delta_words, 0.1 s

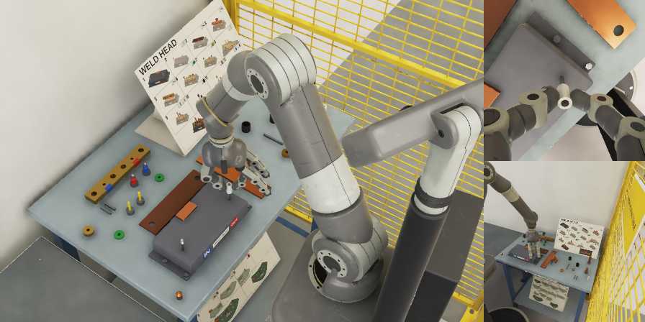R -29 1330 1081, 8 100 1, 100 -8 3, 9, tips 0 -17 175, 30 98 176, 0 15 177, -30 98 176. Camera 1446, 0 75 66, 100 0 0

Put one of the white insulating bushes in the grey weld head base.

R down 5 close 9t500508496i500500500m500487495r500500500
